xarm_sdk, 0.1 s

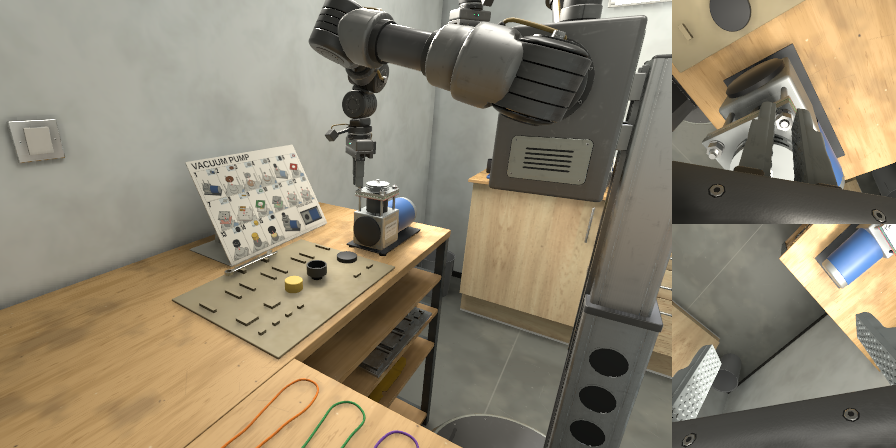R 338 -302 532, 0 0 -100, 53 85 1, 110. L 516 -5 201, 0 0 -100, 74 -68 0, 15. Base. Camera -8 886 444, 53 -78 -34, -83 -56 0
right.set_servo_cartesian([337.7, -301.8, 532.2, 179.7, 0.1, 148.0])
right.set_gripper_position(850)
left.set_servo_cartesian([516.1, -4.8, 201.4, 179.8, -0.1, 47.4])
left.set_gripper_position(118)
base.move(0.0, 0.0, 0.0)

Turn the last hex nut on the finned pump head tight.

right.set_servo_cartesian([337.6, -302.4, 531.9, 179.7, 0.1, 148.1])
left.set_servo_cartesian([512.7, -3.3, 201.2, 179.8, -0.1, 80.6])
